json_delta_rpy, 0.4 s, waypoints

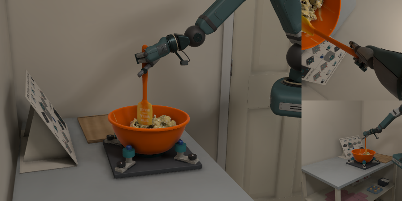R 617 340 343, 96 -7 -28, 6 100 -7, 0, tips 65 96 79, 23 46 57, 5 45 53. Base. Camera 29 1611 606, 36 -89 -28, -93 -38 0

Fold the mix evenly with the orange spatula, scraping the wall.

{"arm": {"position": {"x": 70.6, "y": -60.9, "z": 6.1}, "rotation": {"roll": 6.2, "pitch": 5.2, "yaw": -9.8}, "thumb": {"thumb_x": -0.7, "thumb_y": -0.4, "thumb_z": 0.7}, "index": {"index_x": -0.2, "index_y": 1.9, "index_z": -1.6}, "middle": {"middle_x": -0.1, "middle_y": 3.0, "middle_z": -1.8}}}
